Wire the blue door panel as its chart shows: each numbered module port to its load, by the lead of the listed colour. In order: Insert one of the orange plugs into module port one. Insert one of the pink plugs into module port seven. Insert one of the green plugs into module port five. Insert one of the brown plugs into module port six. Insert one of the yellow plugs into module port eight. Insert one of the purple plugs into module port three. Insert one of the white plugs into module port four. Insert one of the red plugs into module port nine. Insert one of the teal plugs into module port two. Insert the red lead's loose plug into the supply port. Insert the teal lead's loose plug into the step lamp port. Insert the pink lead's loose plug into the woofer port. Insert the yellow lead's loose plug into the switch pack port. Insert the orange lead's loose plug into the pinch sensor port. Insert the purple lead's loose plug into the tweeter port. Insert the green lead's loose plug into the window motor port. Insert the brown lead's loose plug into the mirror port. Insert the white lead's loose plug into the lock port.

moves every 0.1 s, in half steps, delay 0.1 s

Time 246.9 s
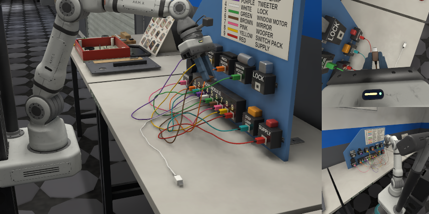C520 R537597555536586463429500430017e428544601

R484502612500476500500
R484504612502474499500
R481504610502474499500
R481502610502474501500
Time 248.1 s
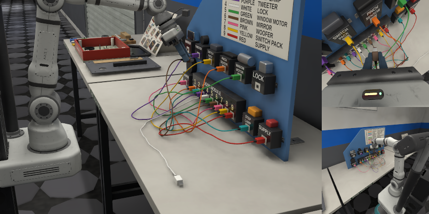C520 R526599628550586488477499403017e406538614

R481502610500474500500
R482504612500474500500
R482504612502476501500
R482502612502476501500
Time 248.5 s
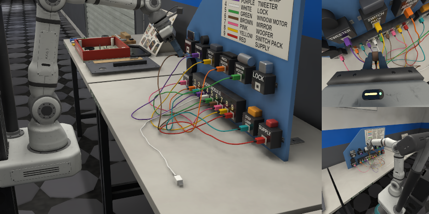C520 R521600652552585497496499400017e405538617

R482502612500474500500
R482504612500474500500
R480504613502474499500
R484504612502474499500
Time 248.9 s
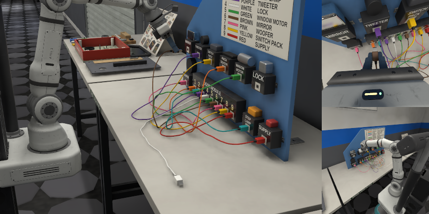C520 R517600676551586507514499401017e408539622

R498510602502478499500
R513520588501482502500
R525524557501488502500
R528522528
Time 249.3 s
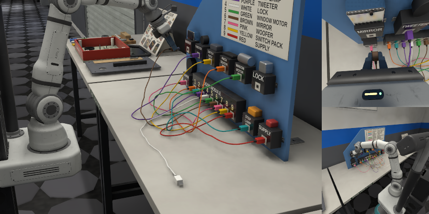C520 R518604697549586515530500405017e416542632

R519512508
hold
hold
R499498498
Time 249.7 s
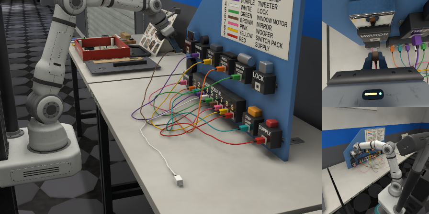C520 R520606698549586516530500405017e418543633

hold
hold
hold
hold
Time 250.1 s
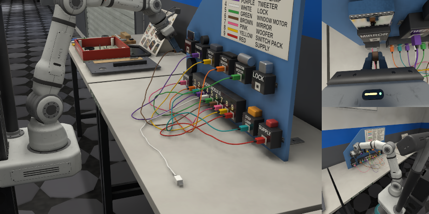C520 R520606698549586516530500405017e418543633

R517498502
R533496506499500498500
R535500507
R527498507
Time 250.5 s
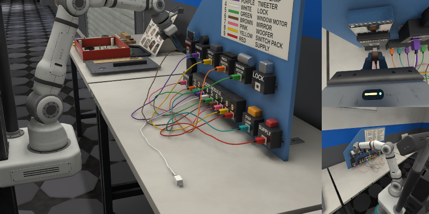C520 R525605699549586515530500405017e421544634

R520498507
R520500505
R520500505
R518500506
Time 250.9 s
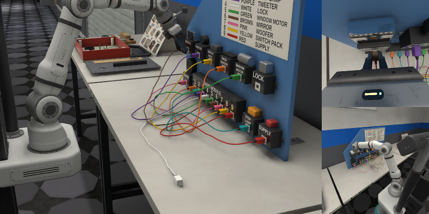C520 R528605700549586515530500405017e425546637

R520500505
hold
R509500502
R506500500
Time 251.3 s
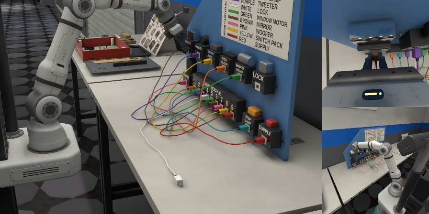C520 R529605700548586515530500405017e426547637

R502500499
R498500499
hold
hold
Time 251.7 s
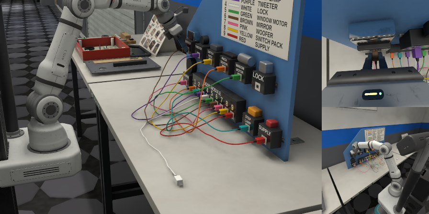C520 R529605700550585516530500405017e425546637

R498498499500500500513
hold
hold
hold
R498498499
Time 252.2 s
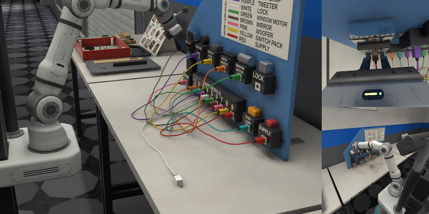C520 R529605700550585516530500405030e425546637

R491482496
R483462490
R473442474500504500500
R468432455500510500500
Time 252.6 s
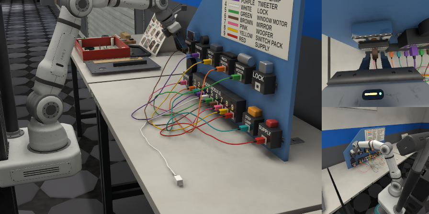C520 R526600699550585515530500405030e421544634

R469446428500516500500
R477470405501520502500
R486496392501524502500
R493512388498526501500
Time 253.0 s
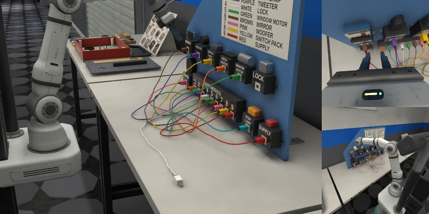C520 R521590682551586510518501402030e412540624

R496520389498528501500
R496520389500528500500
R495520388500526500500
R493520388498526501500
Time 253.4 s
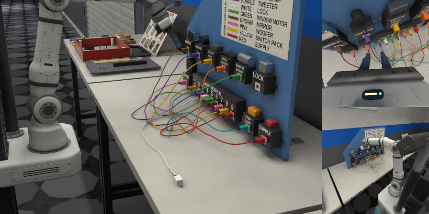C520 R520595658552586499498500400030e405538618

R496520389498528501500
R496520389498526501500
R494520390500526500500
R494522390500526500500
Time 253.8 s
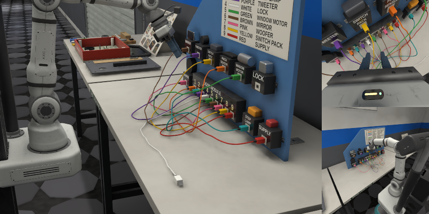C520 R519599634550586489479500402030e400537614

R494520390498528501500
R495520388498528501500
R495520388498526501500
R494520390500526500500
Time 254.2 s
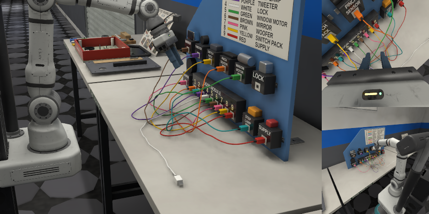C520 R518603613548586481462500408030e399537612

R494520390500526500500
R494520390498528501500
R493520388498528501500
R494520390498526501500
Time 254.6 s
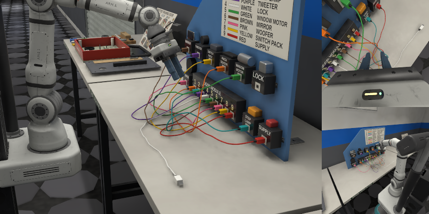C520 R516607589543586472445500417030e401537611

R493520388498526501500
R496520389500526500500
R494520390499528498500
R494520390498528499500
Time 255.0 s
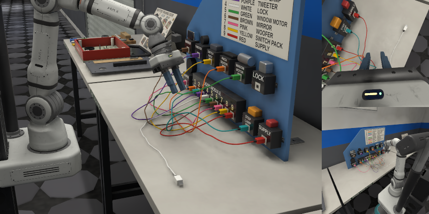C520 R515612565536586464430500429030e406538608

R494520390498526501500
R496520389498526501500
R494520390500526500500
R494522390500526500500
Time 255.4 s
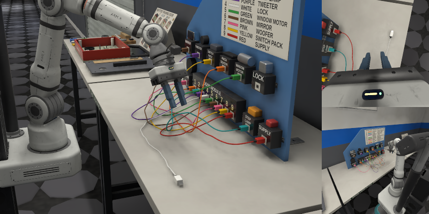C520 R514616541529586457417500444030e415540601

R493528394498526501500
R495534400498524501500
R495546410498522501500
R494558423498518501500
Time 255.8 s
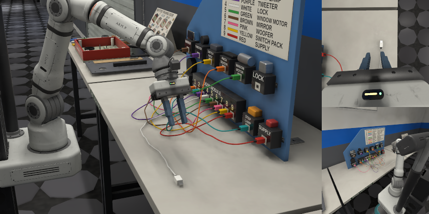C520 R512622519520586453408500461030e424544592

R497568441498514499500
R497574457499510498500
R499578473500506500500
R500576485500504500500
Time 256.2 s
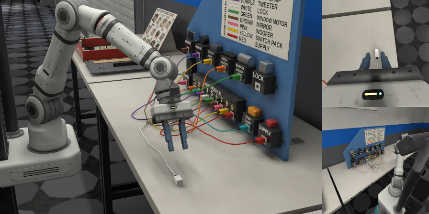C520 R511639504515586451404500472030e434551582

R500564494
R499546498
R498524501
hold
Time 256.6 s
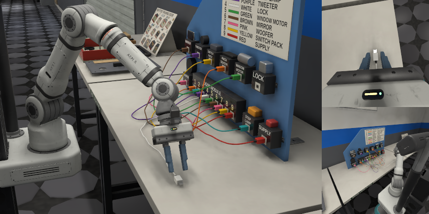C520 R511650503514586451404500473030e437554579

hold
hold
hold
R501512502
R501524504498498501500
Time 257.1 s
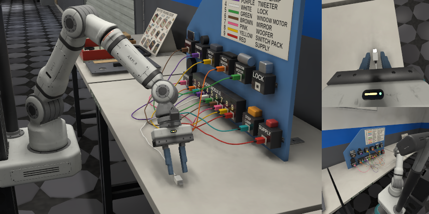C520 R511651503514586451404500473030e437554579

R501530502
R501526502
R500516500
R500504500
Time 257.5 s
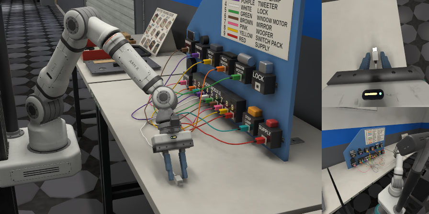C520 R511657504514585450404500472030e439556578

hold
hold
R500500500502500499470
hold
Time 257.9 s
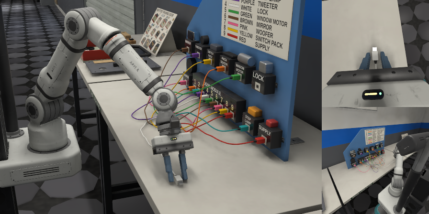C520 R511657504514586450404500472030e439556578

R500500500500500500500
hold
hold
hold
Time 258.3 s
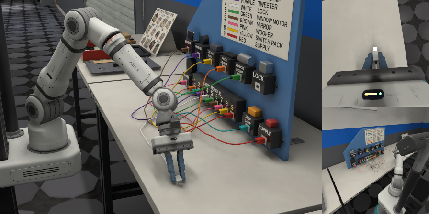C520 R511657504514586450404500472017e439556578

R500496500
R500478500500494500500
R502456501500486500500
R503428503500476500500
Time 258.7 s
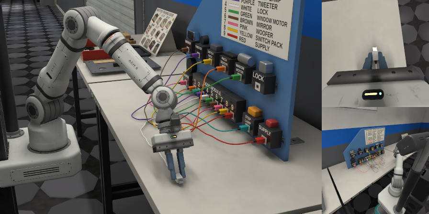C520 R512654504516586451405500469017e438555578

R508410506500470500500
R512402513500466500500
R517404518500462500500
R525412524500460500500
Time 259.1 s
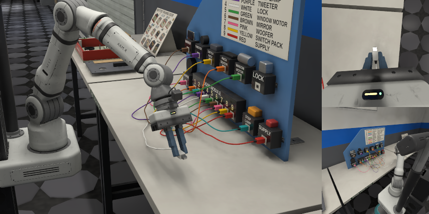C520 R514635506527586456414500448017e430549582

R528420530500462500500
R532428537500462500500
R536436542500462500500
R541444547500462500500
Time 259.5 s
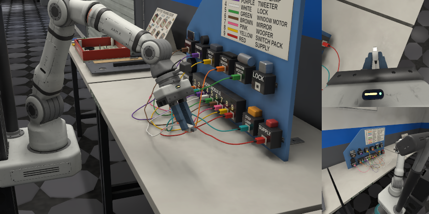C520 R521617514539586466435500424017e425546587

R544452550500460500500
R547460554500460500500
R551464559500462500500
R551466561500462500500
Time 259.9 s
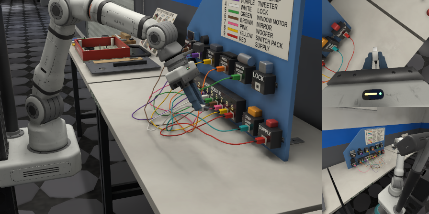C520 R531608526547586479459500409017e426546589

R551466561500462500500
R549466560502462499500
R551468561502462499500
R552476557500462500500
